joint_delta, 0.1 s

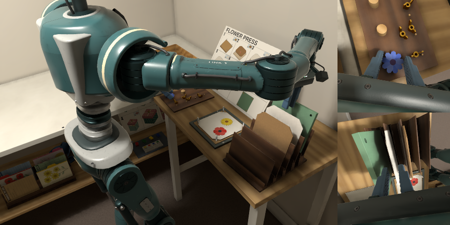R joints 86 54 -92 74 -86 96 116, 491 -382 215, -22 1 -98, -97 10 22, 20. L joints 22 54 -61 111 -147 41 22, 417 175 33, 47 -37 -80, -61 -79 1, 43. Torso joints 489. Base. Camera -261 -784 793, 45 66 -60, 78 -61 -9

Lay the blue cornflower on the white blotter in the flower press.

L507508506521509518503497 B500500500
